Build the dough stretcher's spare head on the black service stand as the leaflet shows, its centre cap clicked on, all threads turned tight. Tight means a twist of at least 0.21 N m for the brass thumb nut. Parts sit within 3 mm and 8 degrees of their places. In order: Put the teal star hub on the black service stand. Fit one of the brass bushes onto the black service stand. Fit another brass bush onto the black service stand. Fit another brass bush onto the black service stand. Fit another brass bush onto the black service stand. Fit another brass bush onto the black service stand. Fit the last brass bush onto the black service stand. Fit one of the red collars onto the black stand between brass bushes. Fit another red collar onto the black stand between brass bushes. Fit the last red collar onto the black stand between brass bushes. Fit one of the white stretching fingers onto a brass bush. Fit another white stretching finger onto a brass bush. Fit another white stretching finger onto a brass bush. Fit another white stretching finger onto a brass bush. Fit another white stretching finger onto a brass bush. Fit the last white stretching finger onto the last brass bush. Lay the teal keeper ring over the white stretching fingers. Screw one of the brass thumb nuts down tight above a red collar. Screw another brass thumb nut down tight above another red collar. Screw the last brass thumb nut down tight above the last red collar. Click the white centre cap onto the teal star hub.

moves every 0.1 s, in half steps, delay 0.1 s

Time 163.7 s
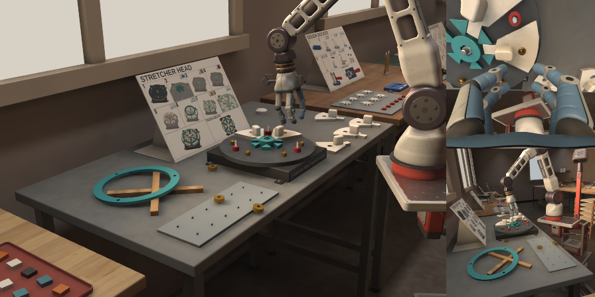C520 R560613642516599494545498589041t518472647i518528647m482528646r482472647e617490611

R603506562501432499500
R601508560501430499500
R600508559500428497500
R598508560500426497500
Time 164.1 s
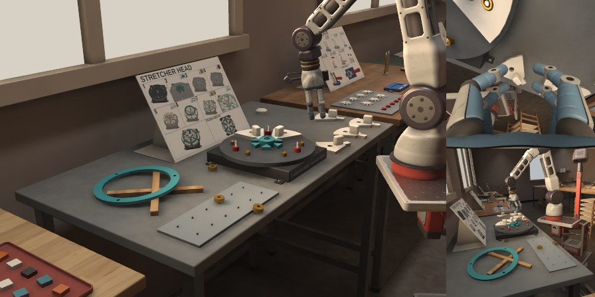C520 R582614657517599502496499600042t518471647i518529647m482528647r482471647e627488610

R600508562501428499500
R598508560501432499500
R596510557501438499500
R587512552501446496500
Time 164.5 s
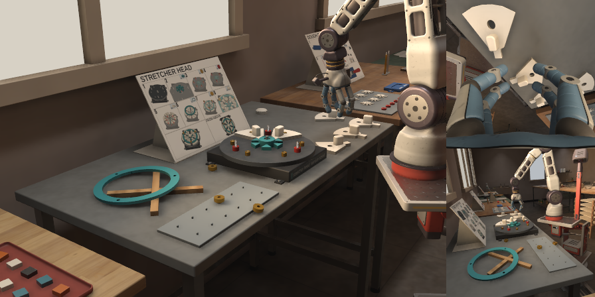C520 R603616670514599509446499584042t518471647i518529647m482528647r482471647e635487609

R572512545501460496500
R553516534501474499500
R532518522501486499500
R515518510501492499500
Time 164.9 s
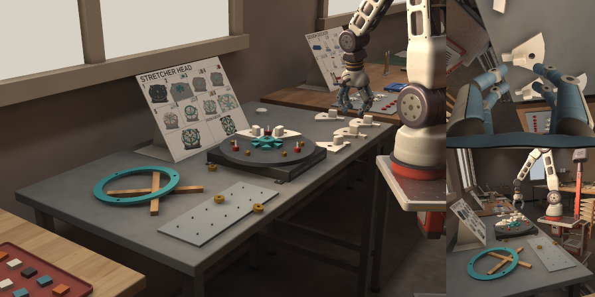C520 R617619679511599513426500567042t518471647i518529647m482528647r482471647e637487613

hold
R501502501
R500500500
hold
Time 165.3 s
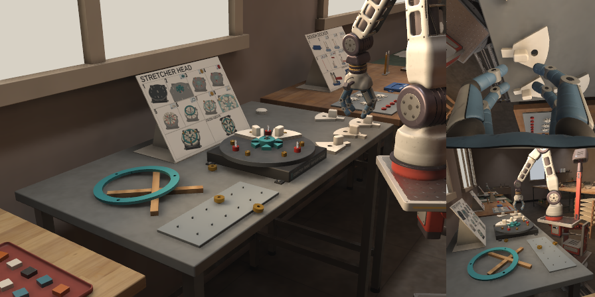C520 R619621680511598513424500565042t518471647i518529647m482528647r482471647e637488614

R500506500
R499516501
R499528501500502500500
R500538500
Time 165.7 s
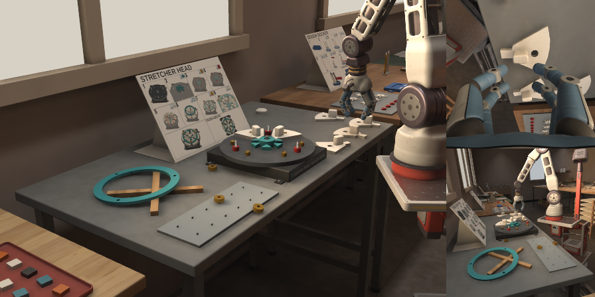C520 R618623680511598514424500565042t518471647i518529647m482528647r482471647e636488615

R501540501
R501534501
R500528500
R500520500
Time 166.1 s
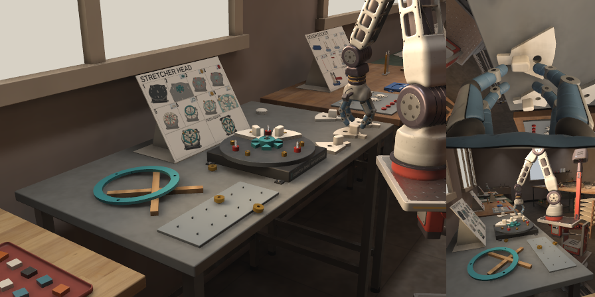C520 R619632680511598513424500566042t518471647i518529647m482528647r482471647e632490624

R500514500
hold
hold
Rt500501500i500499500m500499500r500502500
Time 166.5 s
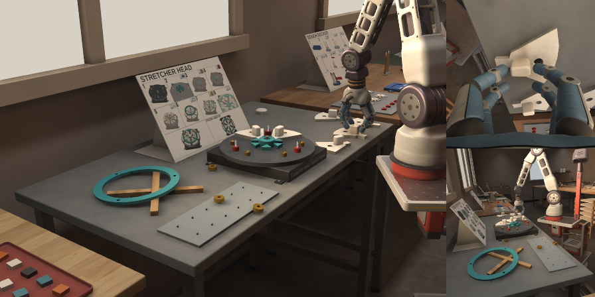C520 R619633680511598513424500566042t518471647i518529647m482528647r482471647e632491626

Rt500505500i500495500m500495500r500505500
Rt500508500i500492500m500492500r500509500
Rt500510500i500490500m500490500r500511500
Rt500505500i500495500m500495500r500506500
Rt500499500i500500499m500495500r500505500
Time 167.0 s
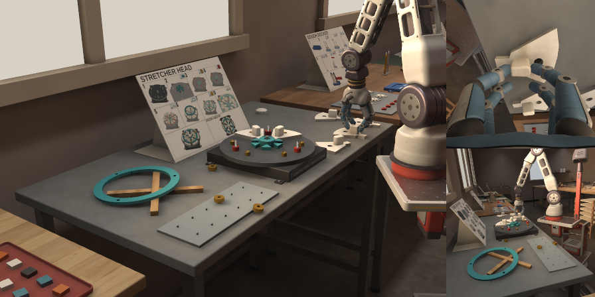C520 R619633680511598513424500566030t518478647i518523647m482520647r482481647e632491625

Rt501509497i500488496m500491497r500509496
Rt501518493i500476490m500480491r500521490
Rt500525489i500466484m500472485r500528484
R500496500m500480489r500520489
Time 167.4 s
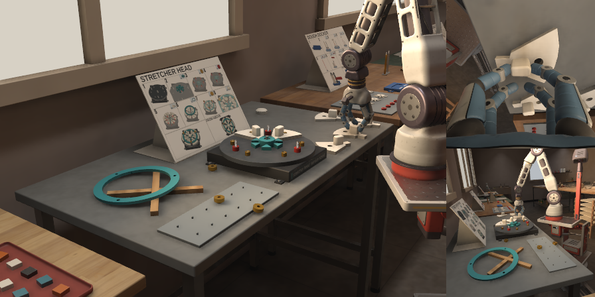C520 R619634680511598513424500566028t519479647i518523646m482507642r482495641e632491626

R500490500t500523490i500466485m500484492r500516492
R500484500i500467485
R500478500t500522491i500467486
R500474500i500468486m500485492r500515492
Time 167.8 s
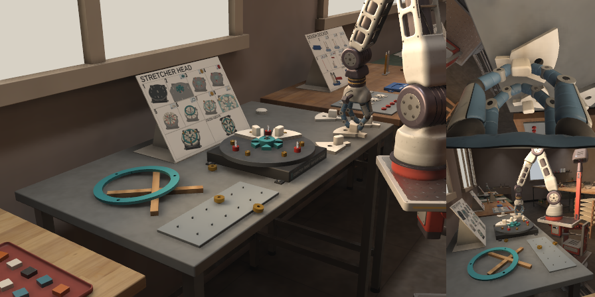C520 R619632680512598513425500566027t519480646i518523646m482506642r482496641e632490624

R499476499m500486493r500514493
R500484500t500521492i500469487
R500494500r500513493
Rt500520492m500487494
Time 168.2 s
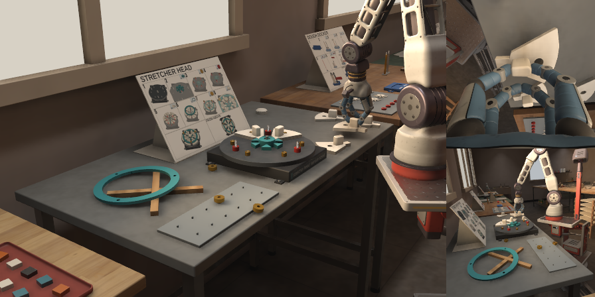C520 R619627680512598513424500566027t518480647i518523646m482506642r482496642e634489619

Ri501470488r500512494
Rt500519492i501471488m500488494r500511494
R499486499500504500500i501472489r500511495
R496468496500510500500t500518493i501472489m500489495r500510495
R476456479500528500500i501472489
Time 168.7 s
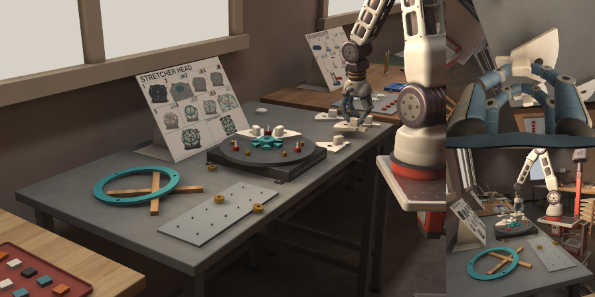C520 R618625680512598513426500567027t518480647i518523647m482507642r482495642e635488616

R452456457499546501500
R437466444499560501500i501473489m500490495
R433482440499568501500
R431492439499570501500
